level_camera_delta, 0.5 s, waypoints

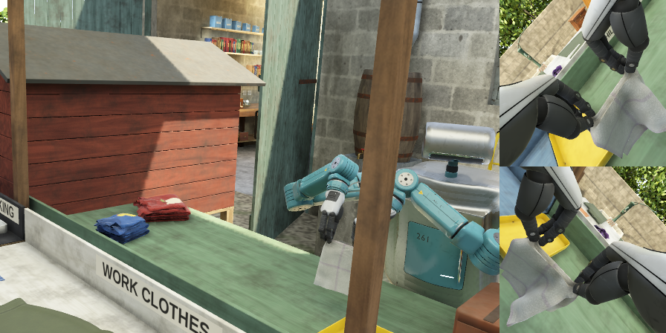R 268 494 1415, -1 100 -7, -52 -6 -85, 0, tips 15 45 123, 18 58 126, 3 52 123. L 345 496 1336, -7 100 0, 87 6 49, 0, tips 16 -44 122, 25 -54 126, 5 -51 124. Base. Camera 718, 1 20 98, 100 -6 0

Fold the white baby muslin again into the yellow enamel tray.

R526503475500499500500t503521490i502480492m501495497 L526502475500499500500t502479490i494519491m500506497 B500500500
